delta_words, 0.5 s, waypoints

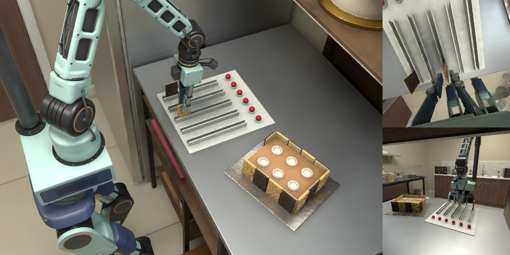R -18 1056 991, -8 100 -4, 41 0 -91, 22. Base. Camera 1140, 0 77 64, 100 -1 0

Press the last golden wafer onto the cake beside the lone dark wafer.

R up 3 tipright 1 close 14 B500500500
